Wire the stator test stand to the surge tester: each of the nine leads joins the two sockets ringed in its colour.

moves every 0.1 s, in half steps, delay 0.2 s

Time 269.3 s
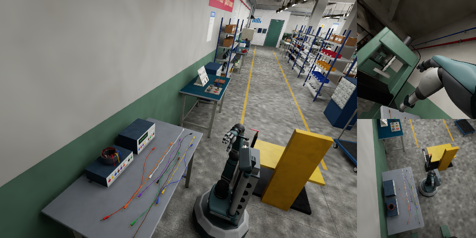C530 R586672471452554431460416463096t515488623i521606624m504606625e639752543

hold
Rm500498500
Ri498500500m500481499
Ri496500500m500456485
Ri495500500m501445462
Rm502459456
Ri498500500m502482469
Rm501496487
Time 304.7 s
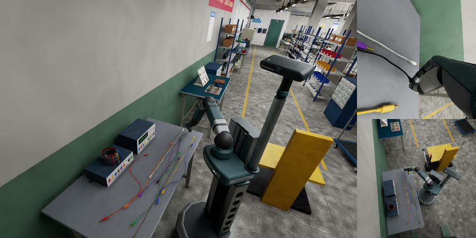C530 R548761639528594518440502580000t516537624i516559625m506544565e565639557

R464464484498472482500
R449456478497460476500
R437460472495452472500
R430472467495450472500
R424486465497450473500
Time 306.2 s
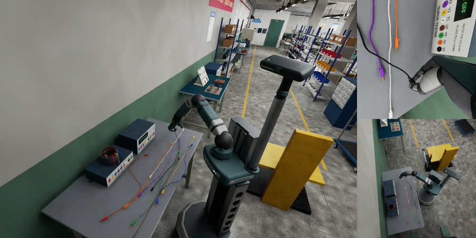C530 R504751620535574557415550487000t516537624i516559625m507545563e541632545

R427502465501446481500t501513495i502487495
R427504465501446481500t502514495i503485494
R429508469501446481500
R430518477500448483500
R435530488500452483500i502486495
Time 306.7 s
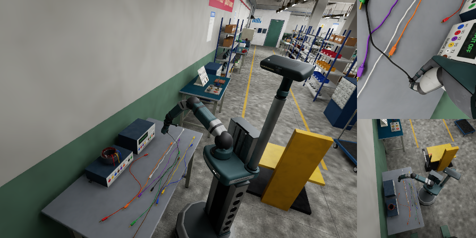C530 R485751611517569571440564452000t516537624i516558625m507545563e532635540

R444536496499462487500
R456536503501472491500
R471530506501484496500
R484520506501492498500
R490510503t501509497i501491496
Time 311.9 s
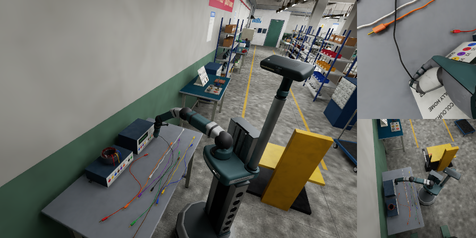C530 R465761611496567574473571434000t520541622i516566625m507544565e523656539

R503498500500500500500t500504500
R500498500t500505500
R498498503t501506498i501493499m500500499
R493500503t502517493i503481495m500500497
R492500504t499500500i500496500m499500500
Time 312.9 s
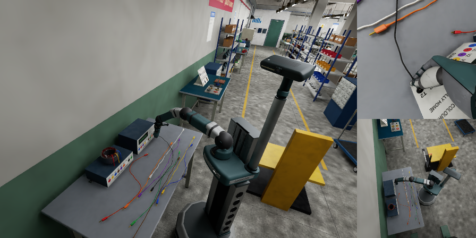C530 R464761611496567574474571434000t517545625i516562625m506544574e523657539

R478498506m501500497
R479496505m500500497
Rm500500497
Rm500500497
Rm500500497
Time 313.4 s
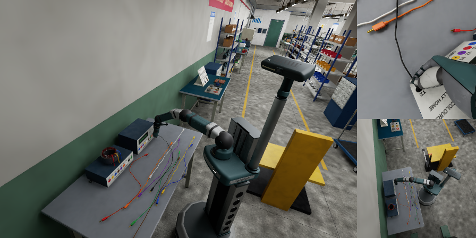C530 R463761612496568573474570434000t521549623i518557623m507544569e522661539

Rt499525486i503477489
R489496502t497515491i501483493m500500501
R493494500t496497499i500496499m500500503
R494494501t496484501i499506502m500500508
R497494500t496482502i499508503
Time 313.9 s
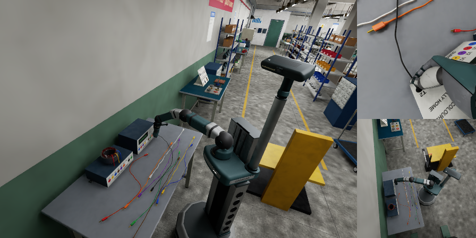C530 R463761612496568573474570434000t519548623i517557623m506544565e522661539

R498490496t495482502i497510503
R498488489t498492501i497509502m500500502
R502480477t499499500i497508501
R508472469500504503500t500502500i498506500m500500501
R518468468501516508500i500500499
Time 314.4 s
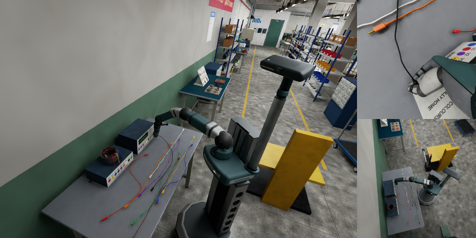C530 R463760611495567574474571434010t515528625i516563626m507544573e523657539

R524468473501530516500i500497499
R531470478500542520500
R536474484500548524500t500497500i500501500
R541482487499550526500
R543488489497550528500
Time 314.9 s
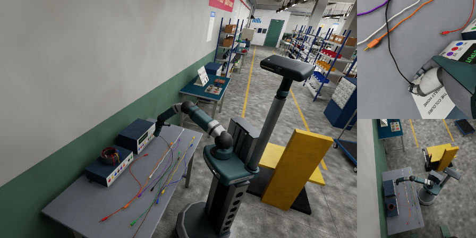C530 R468753604503566575456568441010t515529625i515565625m507544574e525640536

R544494487497550528500
R545500488498550530500
R546504491498548530500
R545508493495548531500
R543514491495546531500
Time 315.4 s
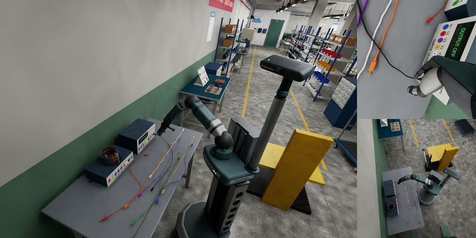C530 R480750601518570569420551469014t515526625i515567625m507544574e530629535

R543518491496546534500
R541524490496546534500
R539528491494544535500
R537532490496540534500
R533534492495536531500
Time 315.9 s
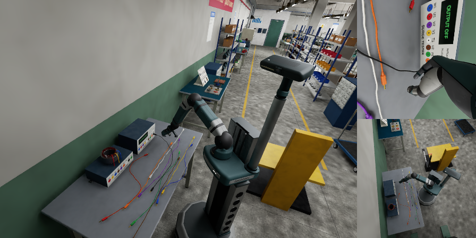C530 R491754598523579557403524505014t515526625i515567625m507544574e535627537

R525530493496526522500
R516524494498514513500
R510512497
hold
R501500498500500500500
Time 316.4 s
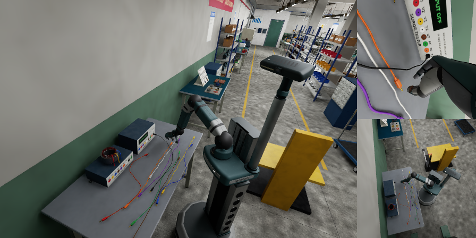C530 R498762596518586548405502531014t515526625i515567625m507544574e536631540

R500500500
hold
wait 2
R502504497497502500500t500502500i500499500
R503512492496504502500
R505522489493506503500
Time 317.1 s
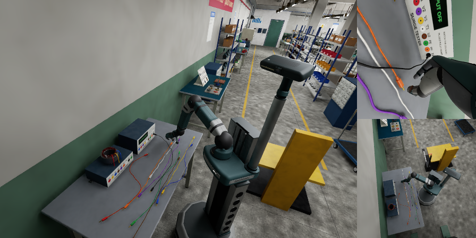C530 R498762596518586548405502531014t515526625i515567625m507544574e536632541

R507528487493506503500
R504530491493506503500
R505530493494506501500
R502522497
R501514498t500506500i500495500
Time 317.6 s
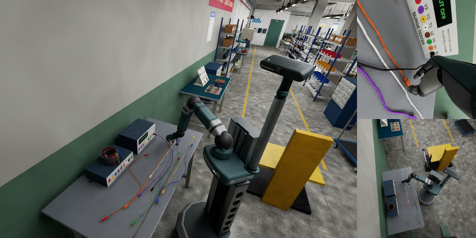C530 R500768593518589543407502535011t515528625i515566625m507544574e535635542

R499506502
R500502503t501506500i501494500
Rt501506500i501494500
R502502501t501506500i501494500
R502502501t501506500i501494500
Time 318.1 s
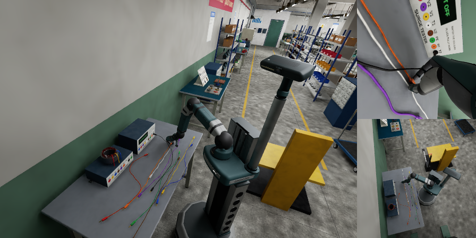C530 R500771593518589541407502537004t514533625i515562626m507544574e534638543

Rt501506498i501494498
R500504503t501514495i502486495m500500498
R500502503t502521492i503479492m500500497
R501494498t503522492i504479492m500500497
R497482493500500500500t503521493m500500497
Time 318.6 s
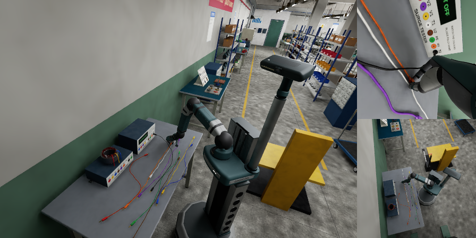C530 R500771594519589541407502537000t515536625i516558626m507544574e534638543

R495466487500498500500t502516495i501484494m500500497
R493456483t503512496i494487495m500500497
R494460484500498500500t505508498i494490497m500500497
R497472488500498500500i500488496m500500497
R497486493m500500497
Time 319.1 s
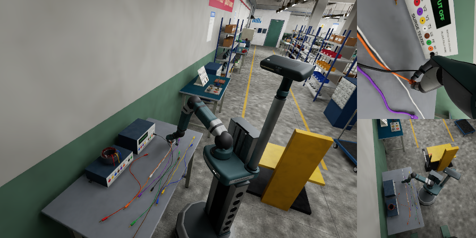C530 R499765591518589541407502536000t510538624i517558626m507544569e535632540

Rm500500497
hold
hold
R494494501502494494500t503513496i502490496m500501498
R489486502504486488500
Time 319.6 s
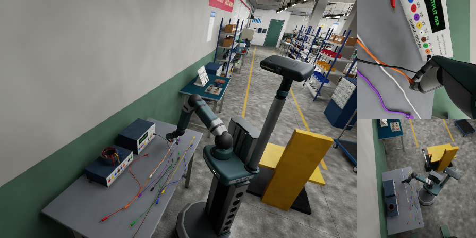C530 R499761590517589541406502535000t513536625i516557626m507544564e535629539

R480476503507474480500
R474470506510464475500
R467468508511458471500
R463472508512456469500
R460476508512454469500
